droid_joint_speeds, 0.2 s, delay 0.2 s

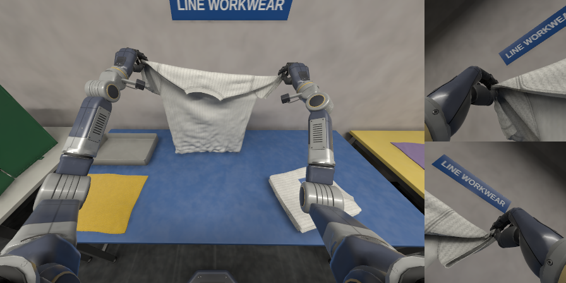R joints 24 62 -12 63 60 -27 -39, 782 -307 519, 90 14 -40, 40 6 91, 0, tips 11 53 118, 21 58 126, 3 61 126, -12 53 122, -28 54 109. L joints 36 73 -41 64 50 -19 -3, 779 289 567, 90 -14 -41, -40 7 -91, 0, tips 17 -53 119, 23 -62 127, 4 -56 125, -13 -50 122, -27 -53 109. Torso joints 660. Base. Head 0 42. Camera 119 0 728, 74 0 -67, 0 -100 0

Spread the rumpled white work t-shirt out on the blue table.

[0.11, -0.22, -0.02, 0.31, -0.05, -0.23, 0.08, 1.00, 0.000, 0.000, 0.000, 0.000, 0.000, 0.000, 0.000, 0.000, 0.000, 0.000, 0.000, 0.000, 0.000, 0.000, 0.000, 0.19, -0.22, -0.05, 0.39, -0.16, -0.19, 0.16, 1.00, 0.000, 0.000, 0.000, 0.000, 0.000, 0.000, 0.000, 0.000, 0.000, 0.000, 0.000, 0.000, 0.000, 0.000, 0.000, 0.001, 0.000, 0.000, 0.00, 0.00, 0.00]
